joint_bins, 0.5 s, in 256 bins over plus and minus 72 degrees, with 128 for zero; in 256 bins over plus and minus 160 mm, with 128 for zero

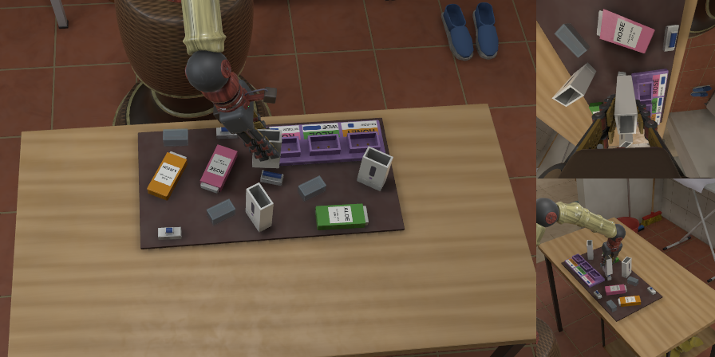R joints 3 16 18 95 33 51 78, 630 86 959, 10 42 -90, -97 22 0, 31. Torso joints 134. Camera 1551 -171 2442, -49 14 -86, 21 98 4

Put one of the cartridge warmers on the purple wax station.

108 125 128 130 128 123 139 42 128
